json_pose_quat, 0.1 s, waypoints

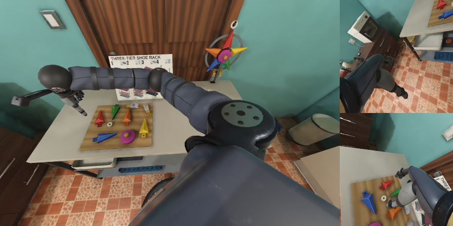R 628 -41 234, 0 0 -100, 100 0 0, 84, tips 15 -4 124, 23 93 125, 6 97 125, -10 40 66, -21 39 60. L 333 382 189, 0 0 -100, -100 0 0, 96, tips 15 12 123, 21 -106 124, 4 -106 125, -13 -107 122, -28 -104 102. Base. Head -49 52. Camera 99 -56 625, 40 -46 -79, -76 -65 0
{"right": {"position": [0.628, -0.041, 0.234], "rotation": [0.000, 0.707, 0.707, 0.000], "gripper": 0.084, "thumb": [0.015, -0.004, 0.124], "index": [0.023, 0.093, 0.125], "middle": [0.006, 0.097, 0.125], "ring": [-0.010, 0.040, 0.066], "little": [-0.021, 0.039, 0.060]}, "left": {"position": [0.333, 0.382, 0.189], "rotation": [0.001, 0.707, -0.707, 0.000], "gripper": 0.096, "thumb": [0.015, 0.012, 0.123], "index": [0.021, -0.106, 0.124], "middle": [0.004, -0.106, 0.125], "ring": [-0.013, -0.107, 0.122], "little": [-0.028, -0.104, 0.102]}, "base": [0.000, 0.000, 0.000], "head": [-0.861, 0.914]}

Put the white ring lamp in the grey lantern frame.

{"right": {"position": [0.627, -0.065, 0.167], "gripper": 0.055, "thumb": [0.015, 0.012, 0.124], "index": [0.024, 0.078, 0.125], "middle": [0.006, 0.082, 0.125], "ring": [-0.011, 0.040, 0.067], "little": [-0.021, 0.039, 0.061]}, "left": {"position": [0.334, 0.382, 0.189]}, "head": [-0.858, 0.914]}
